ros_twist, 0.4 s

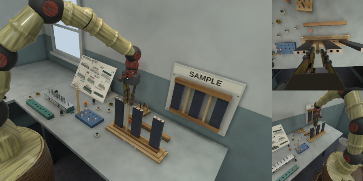R 565 -306 262, 0 1 -100, -20 -98 -1, 23. Base. Camera -219 -688 812, 80 35 -48, 44 -89 9

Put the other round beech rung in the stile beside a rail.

twist: {linear: {x: -0.001, y: 0.070, z: 0.089}, angular: {x: 0.00, y: 0.00, z: 0.00}}
gripper: {position: 0.029}
cmd_vel: {linear: {x: 0.000, y: 0.000}, angular: {z: 0.000}}
